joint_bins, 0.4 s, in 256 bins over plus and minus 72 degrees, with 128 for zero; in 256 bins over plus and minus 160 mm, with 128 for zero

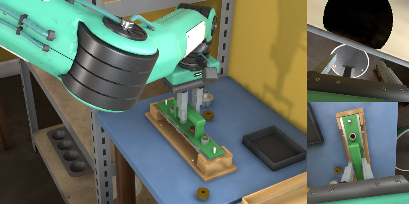R joints 51 59 -71 92 -110 76 -46, 565 -403 81, 0 0 -100, -98 19 0, 21. L joints 40 7 -64 108 44 -115 78, 421 -51 157, 0 0 -100, 0 -100 0, 110. Torso joints 720. Base. Camera -30 -1025 666, 52 65 -55, 78 -62 0

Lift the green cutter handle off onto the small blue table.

129 129 128 129 129 129 128 24 128 128 128 128 128 128 128 255 128 128 128 128
